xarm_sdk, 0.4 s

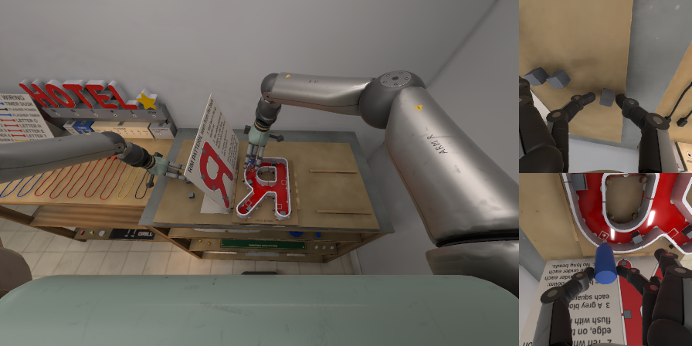R 632 35 157, 0 27 -96, -100 1 0, 28, tips 0 -24 144, 23 77 145, 0 22 147, -23 77 145. L 599 409 37, 26 -20 -94, 19 97 -15, 30, tips 0 24 145, 23 -102 129, 0 -23 147, -23 -103 129. Base. Head 0 55. Camera 129 3 727, 57 0 -82, 0 -100 0
right.set_servo_cartesian([631.9, 34.6, 157.1, -179.9, 15.9, -90.7])
right.set_gripper_position(191)
right.move_thumb(0.0, -24.0, 144.3)
right.move_index(23.0, 77.4, 144.8)
right.move_middle(0.0, 22.0, 146.9)
right.move_ring(-23.0, 77.5, 144.8)
left.set_servo_cartesian([599.2, 409.0, 36.7, -171.0, 17.0, 171.7])
left.set_gripper_position(199)
left.move_thumb(0.0, 24.4, 145.4)
left.move_index(23.0, -102.5, 129.0)
left.move_middle(0.0, -22.8, 147.1)
left.move_ring(-23.0, -102.5, 129.1)
base.move(0.0, 0.0, 0.0)
head.move(0.0, 55.0)

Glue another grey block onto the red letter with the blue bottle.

right.set_servo_cartesian([631.8, 34.0, 165.2, -179.9, 15.9, -90.7])
right.set_gripper_position(93)
right.move_thumb(0.0, -15.4, 141.5)
right.move_index(23.0, 77.5, 144.7)
right.move_middle(0.0, 9.2, 142.8)
right.move_ring(-23.0, 77.6, 144.7)
left.set_servo_cartesian([599.3, 409.1, 35.1, -171.1, 17.1, 171.7])
left.set_gripper_position(200)
left.move_thumb(0.0, 24.6, 145.3)
left.move_index(23.0, -101.7, 129.7)
left.move_middle(0.0, -22.9, 147.1)
left.move_ring(-23.0, -102.3, 129.3)
